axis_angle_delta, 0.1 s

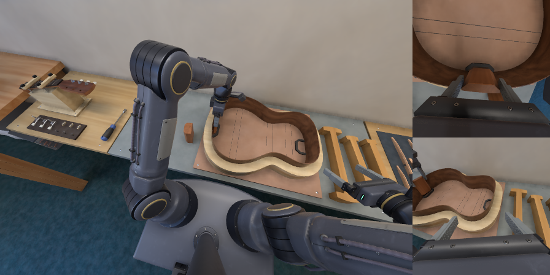R 289 -415 1051, 77 28 -58, 34 -94 0, 110. L 479 60 964, -9 3 -99, -100 1 9, 79. Base. Head 13 60. Camera 37 14 1534, 49 12 -87, 23 -97 0

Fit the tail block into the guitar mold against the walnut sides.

right position: 0.0 0.0 0.0; rotation: -0.96 -0.22 -0.17 0.1
left position: 0.0 0.2 -0.7; rotation: 0.98 0.01 -0.20 0.3; gripper: 7.0
base: 0.0 0.0 0.0
